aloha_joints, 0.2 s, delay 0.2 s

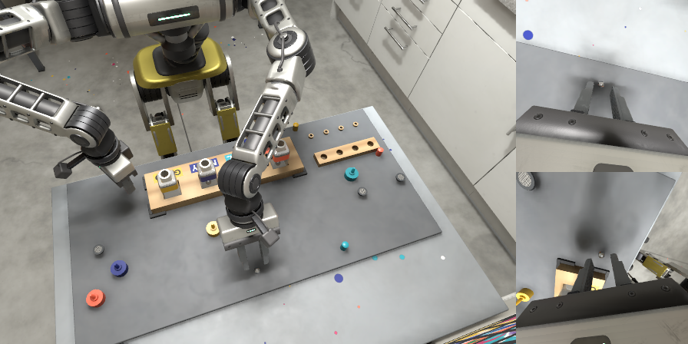R joints 117 50 -123 116 -79 72 119, 392 -209 53, 0 1 -100, -86 -51 0, 32. L joints 96 0 -112 45 -89 62 49, 658 27 53, 42 1 -91, 1 -100 0, 32. Torso joints 367. Base. Camera 869 -47 763, -50 18 -85, 31 95 2
[1.682, -0.007, -1.950, 0.780, -1.551, 1.086, 0.858, 0.29, 2.044, 0.871, -2.144, 2.031, -1.377, 1.261, 2.079, 0.29, 0.367, 0.000, 0.000, 0.000]

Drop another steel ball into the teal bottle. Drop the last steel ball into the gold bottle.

[1.614, -0.060, -1.950, 0.646, -1.550, 1.055, 0.789, 0.29, 2.008, 0.852, -2.197, 2.029, -1.425, 1.190, 2.095, 0.29, 0.367, 0.000, 0.000, 0.000]
